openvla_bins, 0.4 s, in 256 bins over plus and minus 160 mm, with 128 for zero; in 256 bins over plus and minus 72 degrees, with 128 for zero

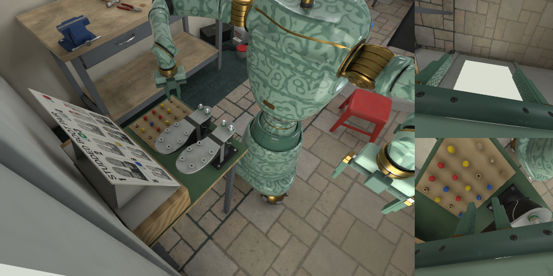R -134 -168 940, 3 58 82, 97 -21 11, 28. L 356 120 545, 2 58 82, 69 58 -43, 110. Base. Camera 830, -2 -58 -82

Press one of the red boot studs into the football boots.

77 138 178 128 114 108 66 128 128 128 128 128 128 255 128 128 128
